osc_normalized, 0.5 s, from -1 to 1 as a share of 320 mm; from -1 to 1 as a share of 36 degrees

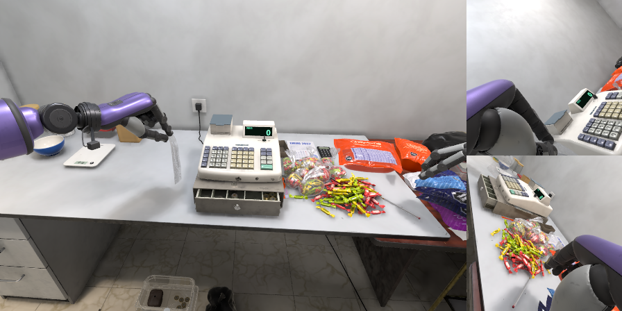R 831 -678 162, 12 12 -98, 70 70 18, 168, tips 26 -19 216, 37 182 218, 7 183 219, -22 184 213, -49 181 180. L 959 314 272, 47 -39 -79, -62 50 -61, 0, tips 26 -68 218, 29 -93 221, 11 -79 109, -18 -75 98, -39 -73 89. Camera 159 6 680, 85 6 -52, 7 -100 0

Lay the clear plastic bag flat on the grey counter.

[0.000, 0.000, 0.000, 0.000, 0.000, 0.000, -1.00, 0.000, 0.000, 0.000, 0.000, 0.000, 0.000, 0.000, 0.000, 0.000, 0.000, 0.000, 0.000, 0.000, 0.000, 0.000, 0.065, 0.192, -0.149, 0.000, 0.000, 0.000, 1.00, 0.000, 0.000, 0.000, 0.000, 0.000, 0.000, 0.000, 0.000, 0.000, 0.000, 0.000, 0.000, 0.000, 0.000, 0.000]
